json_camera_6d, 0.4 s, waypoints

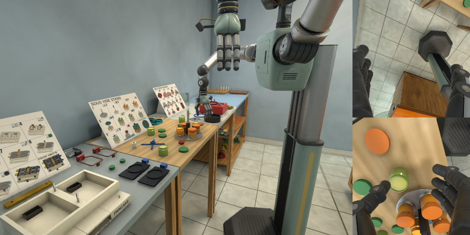R 191 -19 1385, 1 96 26, 67 19 -72, 67, tips 0 -44 145, 23 42 146, 0 41 146, -23 41 146. L 158 -169 612, 2 96 27, 14 -27 95, 126, tips 0 76 145, 23 -74 147, 0 -74 147, -23 -74 147. Base. Camera 466, -2 -96 -27
{"right": {"position": [0.191, -0.019, 1.385], "rotation": [0.740, -0.184, 0.646, 0.672, 0.187, -0.717], "gripper": 0.067, "thumb": [0.000, -0.044, 0.145], "index": [0.023, 0.042, 0.146], "middle": [0.000, 0.041, 0.146], "ring": [-0.023, 0.041, 0.146]}, "left": {"position": [0.158, -0.169, 0.612], "rotation": [-0.991, -0.015, 0.136, 0.135, -0.271, 0.953], "gripper": 0.126, "thumb": [0.000, 0.076, 0.145], "index": [0.023, -0.074, 0.147], "middle": [0.000, -0.074, 0.147], "ring": [-0.023, -0.074, 0.147]}, "base": [0.000, 0.000, 0.000]}

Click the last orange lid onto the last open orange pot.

{"right": {"position": [0.190, -0.031, 1.467], "rotation": [0.257, -0.262, 0.930, 0.966, 0.059, -0.250], "gripper": 0.066, "thumb": [0.000, -0.043, 0.145], "index": [0.023, 0.042, 0.147], "middle": [0.000, 0.041, 0.147], "ring": [-0.023, 0.042, 0.146]}, "left": {"position": [0.158, -0.170, 0.613], "rotation": [-0.991, -0.015, 0.136, 0.135, -0.271, 0.953], "gripper": 0.126, "thumb": [0.000, 0.076, 0.145], "index": [0.023, -0.074, 0.147], "middle": [0.000, -0.074, 0.147], "ring": [-0.023, -0.074, 0.147]}, "base": [0.000, 0.000, 0.000]}
